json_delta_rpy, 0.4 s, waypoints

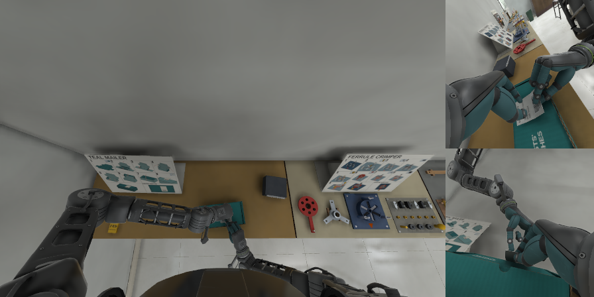R 145 -20 850, 78 50 -38, 47 -7 88, 0, tips 15 40 124, 17 50 125, 6 45 63, -10 43 56. L 183 -10 864, 0 -1 -100, -27 96 0, 7, tips 15 -31 124, 15 -63 125, 6 -43 75, -10 -40 67. Base. Head 0 69. Camera 216 0 1696, 36 0 -93, 0 -100 0

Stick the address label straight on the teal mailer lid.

{"right": {"position": {"x": 0.5, "y": -1.2, "z": -0.2}, "rotation": {"roll": -0.1, "pitch": 0.1, "yaw": 0.0}, "thumb": {"thumb_x": 1.8, "thumb_y": 10.1, "thumb_z": -3.2}, "index": {"index_x": 1.8, "index_y": -11.9, "index_z": -5.0}, "middle": {"middle_x": 0.2, "middle_y": -1.0, "middle_z": 1.2}, "ring": {"ring_x": 0.0, "ring_y": 0.0, "ring_z": -0.1}}, "left": {"position": {"x": -2.0, "y": -4.0, "z": -8.0}, "rotation": {"roll": -0.2, "pitch": 0.1, "yaw": 0.7}, "grip": 0.09, "thumb": {"thumb_x": 0.0, "thumb_y": -0.4, "thumb_z": -0.6}, "index": {"index_x": -0.2, "index_y": -0.4, "index_z": 0.1}, "middle": {"middle_x": 0.0, "middle_y": -0.1, "middle_z": -0.8}, "ring": {"ring_x": 0.0, "ring_y": 0.2, "ring_z": -0.9}}, "base": {"forward": 0.0, "left": -0.2, "turn_left": 0.0}}
